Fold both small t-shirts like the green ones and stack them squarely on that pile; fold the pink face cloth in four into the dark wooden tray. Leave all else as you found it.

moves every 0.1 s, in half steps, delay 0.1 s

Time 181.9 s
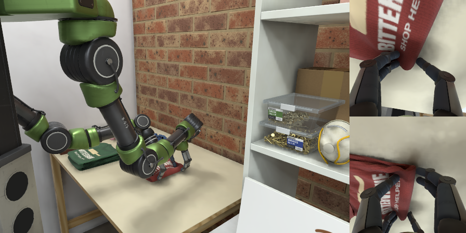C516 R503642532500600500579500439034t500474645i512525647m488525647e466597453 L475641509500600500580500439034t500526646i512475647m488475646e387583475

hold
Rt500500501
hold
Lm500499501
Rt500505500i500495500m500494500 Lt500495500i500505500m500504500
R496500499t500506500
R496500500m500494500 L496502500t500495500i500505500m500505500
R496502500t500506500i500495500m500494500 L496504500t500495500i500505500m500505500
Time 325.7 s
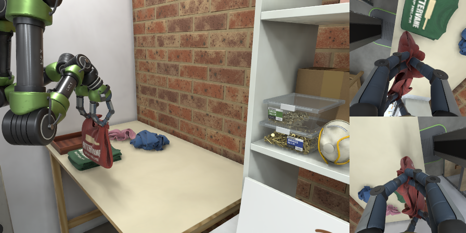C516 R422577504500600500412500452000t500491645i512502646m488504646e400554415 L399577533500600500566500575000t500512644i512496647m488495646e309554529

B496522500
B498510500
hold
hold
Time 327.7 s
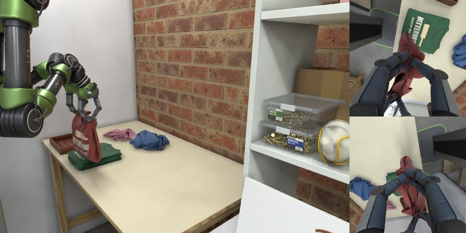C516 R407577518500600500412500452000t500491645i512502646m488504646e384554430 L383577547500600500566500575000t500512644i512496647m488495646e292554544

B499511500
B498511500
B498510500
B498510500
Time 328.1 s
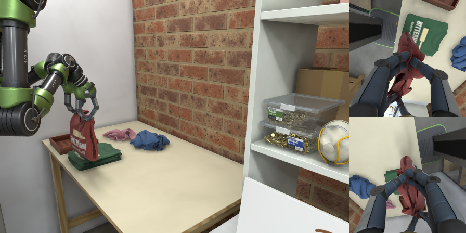C516 R403577521500600500412500452000t500491645i512502646m488504646e381554433 L380577550500600500566500575000t500512644i512496647m488495646e289554547

B499510501
B499509500
B499509500
B498508500
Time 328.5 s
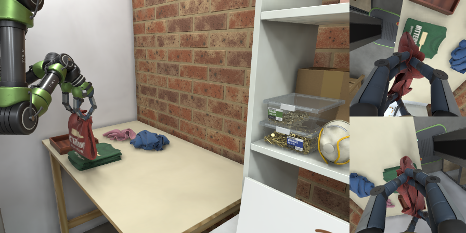C516 R400577524500600500412500452000t500491645i512502646m488504646e378554436 L377577553500600500566500575000t500512644i512496647m488495646e286554550

B498508500
B499507500
B499507500
B499506500
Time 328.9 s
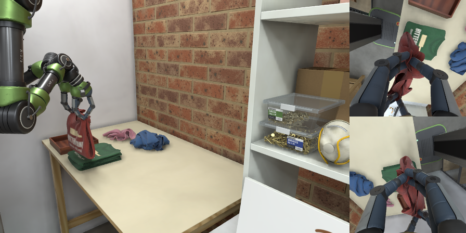C516 R398577526500600500412500452000t500491645i512502646m488504646e375554439 L374577555500600500566500575000t500512644i512496647m488495646e283554553

B499505500
B500503500
B500503500
hold
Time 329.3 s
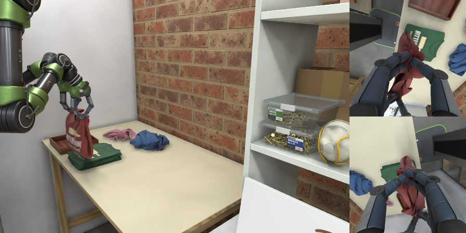C516 R396577528500600500412500452000t500491645i512502646m488504646e373554440 L372577557500600500566500575000t500512644i512496647m488495646e281554554

hold
hold
hold
hold
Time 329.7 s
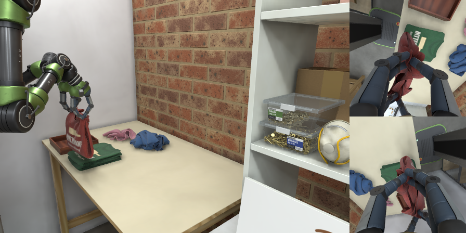C516 R395577529500600500412500452000t500491645i512502646m488504646e373554441 L372577558500600500566500575000t500512644i512496647m488495646e281554554

hold
hold
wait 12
R492504505 L492504505
R483508511 L485508512
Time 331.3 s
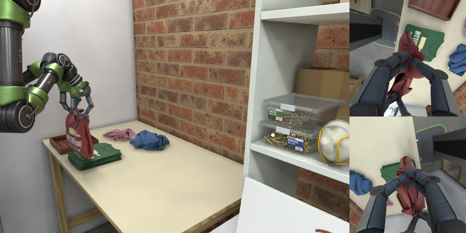C516 R395577529500600500412500452000t500491645i512502646m488504646e373554441 L372577558500600500566500575000t500512644i512496647m488495646e281554554

R475512516 L476512519
R469516521 L472516524
R466518524 L469518527
R465518525 L469520527
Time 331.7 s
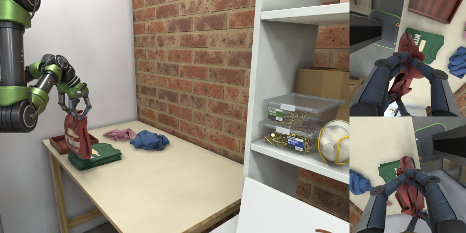C516 R392580531500600500412500452000t500491645i512502646m488504646e374554442 L369580561500600500566500575000t500512644i512496647m488495646e277552554

R468516524 L472518524
R472514519 L475514521
L483508513
R490504505
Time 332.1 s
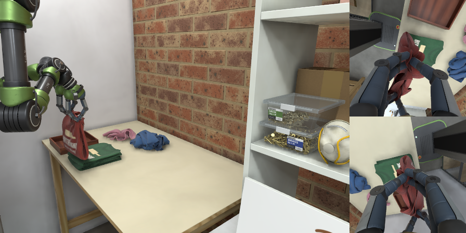C516 R387582535500600500412500452000t500491645i512502646m488504646e376555445 L364582565500600500566500575000t500512644i512496647m488495646e270550551

hold
R498500499
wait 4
R500500500
hold
hold
R501500498
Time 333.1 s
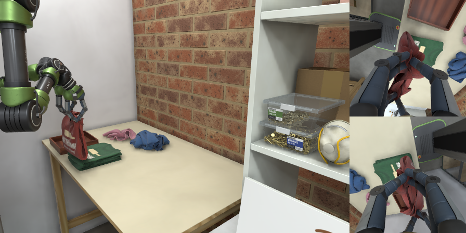C516 R386583536500600500412500452000t500491645i512502646m488504646e377555446 L364583565500600500566500575000t500512644i512496647m488495646e269549551

hold
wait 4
R492506486 L500506494500502500500
R487512476 L502514490
R486522476 L503522491
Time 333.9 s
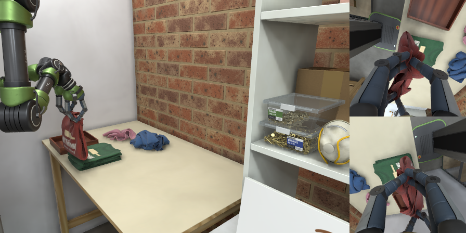C516 R386583535500600500412500452000t500491645i512502646m488504646e377555446 L364583565500600500566500575000t500512644i512496647m488495646e269549551

R493528485 L504528495
R504536500 L509536503
R517542513 L514542514
R527546525 L523546524499500502500
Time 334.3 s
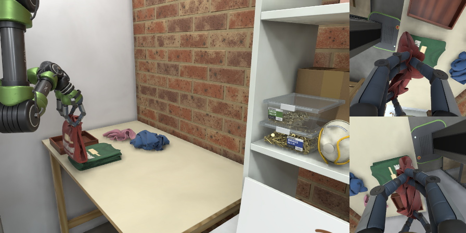C516 R385588533500600500412500452000t500491645i512502646m488504646e378554442 L365588564500600500566500575000t500512644i512496647m488495646e268549551

R534546534499500502500 L529546530
R541546540499500504500 L536544537499500504500
R544544544496500505500 L539544538497500503500
R544544542496500505500 L539544538496500505500
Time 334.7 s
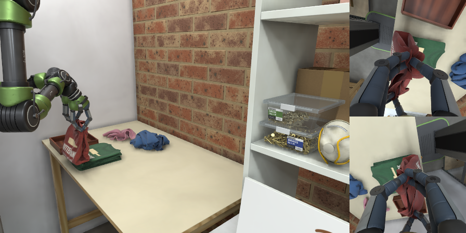C516 R390596539499600499412498452000t500491645i512502646m488504646e375555445 L370596569498600499566502575000t500512644i512496647m488495646e273551548

R542544541496500505500 L537544537496500505500
R540542536496502505500 L534542534496500505500
R536540535 L531540533496500505500
R531536531497500503500 L526536527496500505500
